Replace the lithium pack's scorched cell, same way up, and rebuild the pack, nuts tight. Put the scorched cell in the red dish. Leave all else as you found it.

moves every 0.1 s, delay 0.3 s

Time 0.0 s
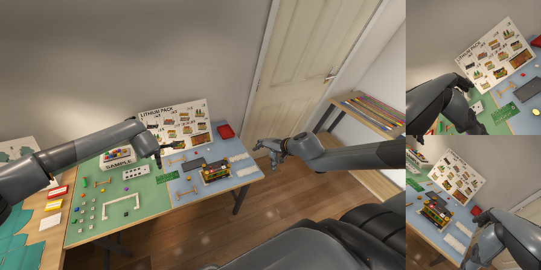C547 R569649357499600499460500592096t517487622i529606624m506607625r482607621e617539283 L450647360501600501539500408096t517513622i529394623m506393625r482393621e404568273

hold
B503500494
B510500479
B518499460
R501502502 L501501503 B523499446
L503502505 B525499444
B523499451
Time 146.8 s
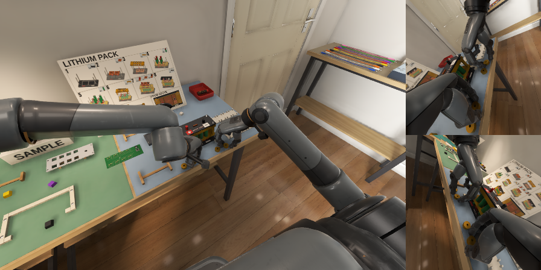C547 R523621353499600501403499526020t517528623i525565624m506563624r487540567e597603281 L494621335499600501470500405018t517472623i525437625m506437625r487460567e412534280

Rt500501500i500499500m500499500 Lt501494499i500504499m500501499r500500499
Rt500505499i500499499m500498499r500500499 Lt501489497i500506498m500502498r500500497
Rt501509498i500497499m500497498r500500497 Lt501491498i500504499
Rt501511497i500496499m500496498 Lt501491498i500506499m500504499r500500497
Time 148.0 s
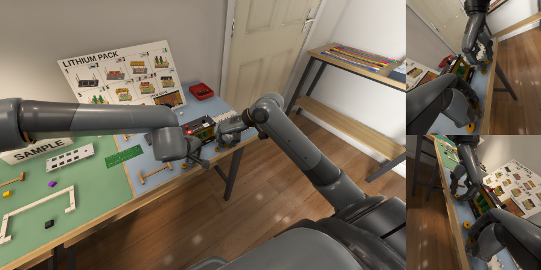C547 R523621353499600501403499526013t517531623i525561624m506559625r487540561e597603281 L494621335499600501470500405014t517471624i525441625m506440624r487460559e412534280

R500476501r500501498e498498510 L500478500r500499499
R500463501 L500466500t501494498i500504499m500503499e498479493
R499456500 L500460500t500498500i500503500m500502500r500499499
R498457502500502500500r500502499 L499459501t499506502i500499501m500499501r500502510
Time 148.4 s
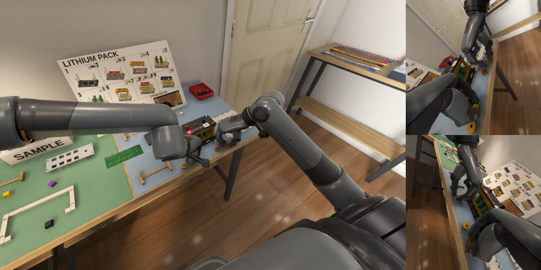C547 R523618353499600500403499526013t517531623i525561624m506559625r487540558e597603282 L494618335499600500470500405004t517464622i524445624m506443623r487459557e411534280

R498474502 L498474502t499503503i500502501m500502502
Lt499501502
R499500501 Lt500497500m500504500
Lt500494500m500504500
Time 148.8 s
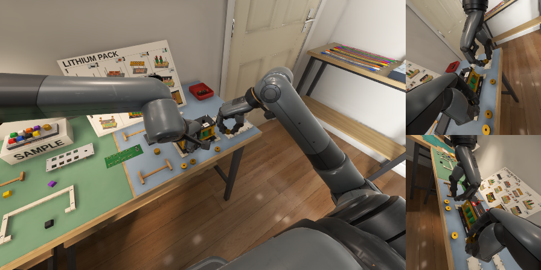C547 R523600354499600501404499527013t517531623i525561624m506559625r486542556e596599290 L494601335499600501470501405002t517463622i524446624m506444624r487460562e410525276

hold
Lt500499500i500498500m500497500
L500503499t500507500i501491500m500491500
L500508499t500513500i502484501m500485500
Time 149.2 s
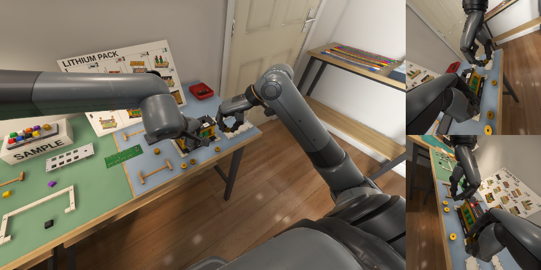C547 R523600354499600501404499527013t517531623i525561624m506559625r486543556e596598291 L493601336499600501470500405000t517461624i524448625m506448625r487460567e409524275

L500511499t500517500i502483500m500483500
L500512499
R500499500 L500512499
L500512499
